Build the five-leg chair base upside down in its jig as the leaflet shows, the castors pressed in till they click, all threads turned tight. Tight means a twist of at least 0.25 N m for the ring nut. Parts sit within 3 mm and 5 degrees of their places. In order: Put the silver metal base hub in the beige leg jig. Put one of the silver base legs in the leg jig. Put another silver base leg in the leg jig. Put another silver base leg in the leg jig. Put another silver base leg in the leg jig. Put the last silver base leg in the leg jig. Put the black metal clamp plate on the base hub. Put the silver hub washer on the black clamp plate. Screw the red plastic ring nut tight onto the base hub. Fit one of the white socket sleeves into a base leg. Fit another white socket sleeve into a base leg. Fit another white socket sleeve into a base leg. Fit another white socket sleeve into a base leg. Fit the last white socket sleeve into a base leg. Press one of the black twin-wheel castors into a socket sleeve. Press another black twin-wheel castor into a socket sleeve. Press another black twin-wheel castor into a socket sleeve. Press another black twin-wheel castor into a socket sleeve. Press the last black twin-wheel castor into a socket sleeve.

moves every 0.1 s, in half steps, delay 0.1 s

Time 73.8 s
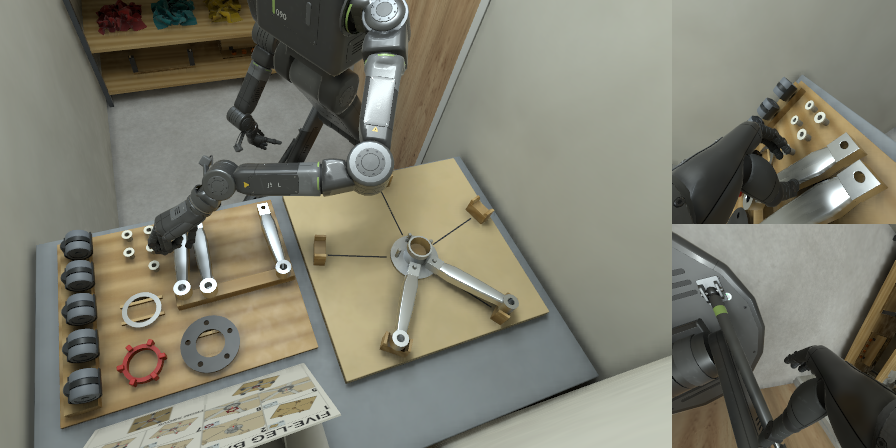C557 R470824547583554514446572543096t515488623i521606624m504606625r488607622l472604602e471713562 L433724370493597478594514531037t515479625i524427626m506427626r490460566l478461560e537668391

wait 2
L499506497500502500500
L500512496500504500500
L501514498500504500500
L498512499
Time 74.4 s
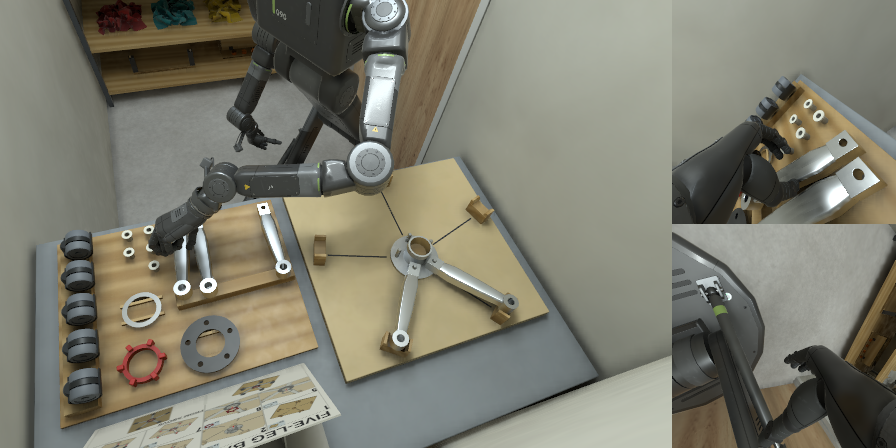C557 R470824547583554514446572543096t515488623i521606624m504606625r488607622l472604602e471713562 L433726370493597478595514530037t515479625i524427626m506427626r490460566l478461560e537668391

L494514498
L491516496
L490514498
L490510498t501498500
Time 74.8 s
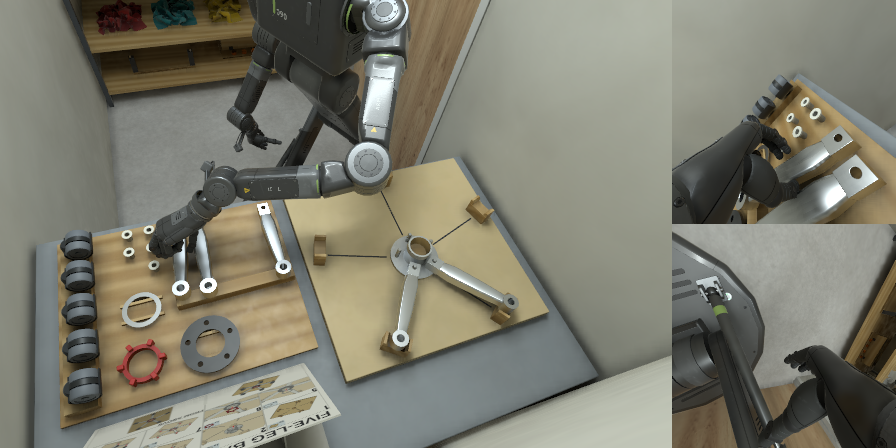C557 R470824547583554514446572543096t515488623i521606624m504606625r488607622l472604602e471713562 L433728370493597478595514529038t514481625i524427626m506427626r490460566l478461560e536669392

L494508498
L498506499
hold
hold
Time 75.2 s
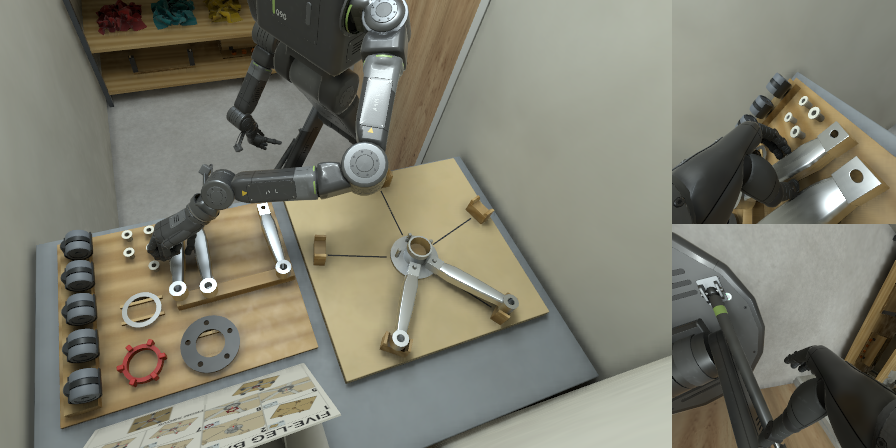C557 R470824547583554514446572543096t515488623i521606624m504606625r488607622l472604602e471713562 L432730369493597478595514529037t515480625i524427626m506427626r490460566l478461560e535670392

Lt500498500
Lt500498499
L501500498
L502500494500502500500
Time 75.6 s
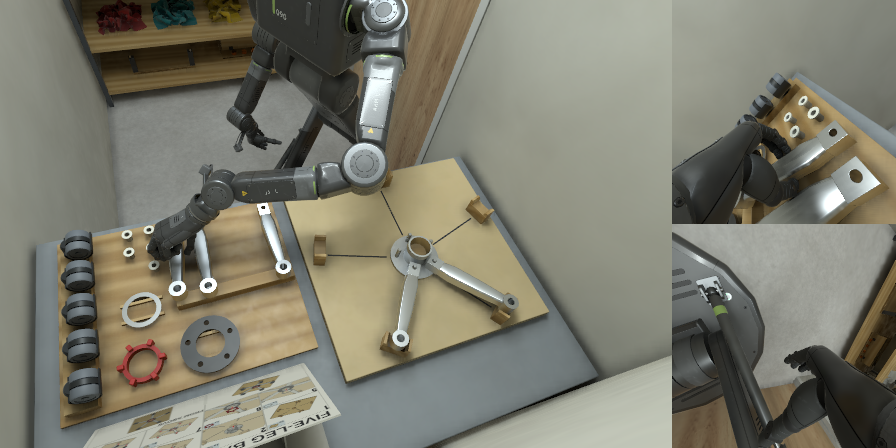C557 R470824547583554514446572543096t515488623i521606624m504606625r488607622l472604602e471713562 L432730369493597478595514529036t515478624i524427626m506427626r490460566l478461560e535670392

L502500490500504500500
L503500488500506500500t500501500
L502500490499506502500
L503500493
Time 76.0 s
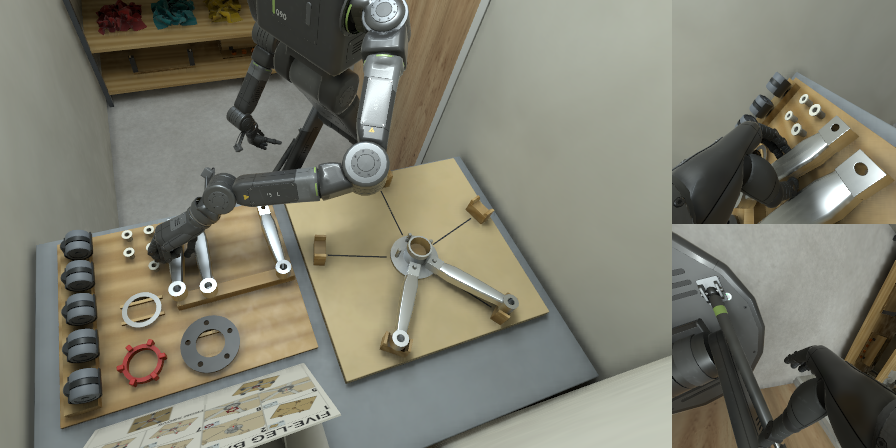C557 R470824547583554514446572543096t515488623i521606624m504606625r488607622l472604602e471713562 L432730368492597478596514526036t515478624i524427626m506427626r490460566l478461560e535669392

L502500496500502500500
Lt499502501
hold
Lt499499501i500503500m500504500
Lt500495500i500506500m500506500
